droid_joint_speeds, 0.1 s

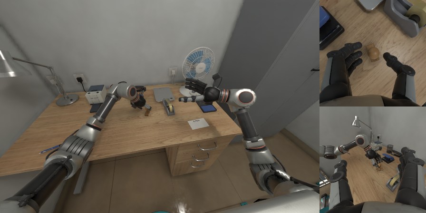R joints 19 35 5 112 -82 61 -132, 548 -215 294, 52 85 -7, 86 -52 2, 126, tips 0 -75 145, 23 74 147, 0 74 147, -23 74 147. L joints 55 5 -35 68 -139 81 -103, 715 -15 71, 36 -37 -85, -72 -70 0, 51, tips 0 35 145, 23 -33 147, 0 -34 147, -23 -34 146. Torso joints 569. Camera 133 -15 577, 74 -13 -66, -17 -99 0

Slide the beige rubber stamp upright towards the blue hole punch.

[0.00, 0.00, 0.00, -0.01, 0.00, 0.00, 0.00, 0.00, 0.000, 0.000, 0.000, 0.000, 0.000, 0.000, 0.000, 0.000, 0.000, 0.000, 0.000, 0.000, 0.07, 0.18, 0.02, 0.40, 0.15, 0.33, 0.18, 0.37, 0.000, 0.037, 0.000, 0.000, -0.032, 0.001, 0.000, -0.032, 0.001, 0.000, -0.032, 0.000, 0.000]
